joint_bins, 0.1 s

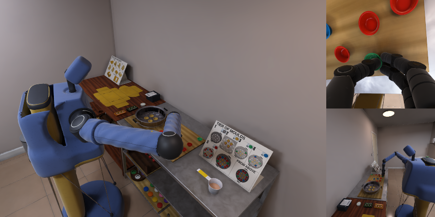R joints 117 57 -126 125 -59 9 -110, 617 -273 34, 2 24 -97, -7 -97 -24, 0, tips 0 -11 176, 15 9 177, -15 9 178. Torso joints 584. Base. Camera 60 -1252 1093, 39 76 -52, 90 -44 2

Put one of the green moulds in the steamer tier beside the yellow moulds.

128 128 128 128 128 128 128 0 128 130 127 128 127 127 128 127 127 128 128 128 128
